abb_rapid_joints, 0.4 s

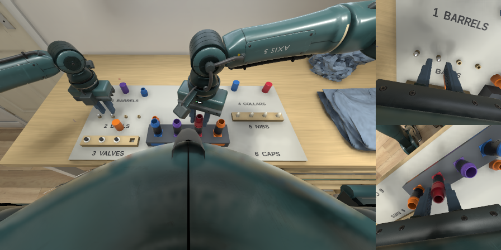R joints 99 23 -100 117 -86 80 113, 345 -33 122, 0 0 -100, 35 94 0, 28. L joints 78 63 -88 107 82 -83 45, 434 299 61, 1 0 -100, 1 -100 0, 26. Torso joints 364. Base. Head 0 57. Camera 99 0 478, 54 0 -84, 0 -100 0
T_ROB_R: MoveAbsJ [98.6,22.6,-100.4,116.6,-85.7,80.0,113.2], vmax, fine, tool0;
T_ROB_R: g_MoveTo 27.6;
T_ROB_L: MoveAbsJ [78.0,62.7,-88.0,107.3,81.7,-82.8,45.5], vmax, fine, tool0;
T_ROB_L: g_MoveTo 26.2;
Set_torso [364.3];
Set_base [0.0,0.0,0.0];
Set_head [0.1,57.2];

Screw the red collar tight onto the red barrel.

T_ROB_R: MoveAbsJ [99.2,22.4,-101.9,116.7,-85.9,78.5,163.4], vmax, fine, tool0;
T_ROB_R: g_MoveTo 0.0;
T_ROB_L: MoveAbsJ [77.5,62.6,-88.3,107.0,81.3,-82.3,45.4], vmax, fine, tool0;
Set_torso [368.1];
Set_base [-0.3,-0.1,0.0];
